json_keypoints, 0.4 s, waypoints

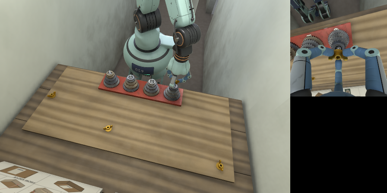R 249 209 124, 0 1 -100, 68 74 1, 24, tips 0 -21 132, 17 10 132, -17 9 133. Base. Camera 805 176 730, -58 -11 -81, -24 97 3
{"arm": {"points": [248.6, 207.7, 243.5, 234.1, 192.3, 123.4, 263.9, 224.8, 123.7], "thumb": [0.0, -21.5, 132.1], "index": [16.8, 9.6, 132.5], "middle": [-16.9, 9.5, 132.5]}, "base": [0.0, 0.0, 0.000]}

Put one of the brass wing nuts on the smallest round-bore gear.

{"arm": {"points": [249.5, 210.0, 231.0, 240.1, 200.0, 110.9, 260.1, 221.9, 111.1], "thumb": [0.0, -12.5, 126.3], "index": [3.8, 1.5, 123.4], "middle": [-3.9, 2.3, 123.5]}, "base": [-0.2, -0.2, 0.000]}
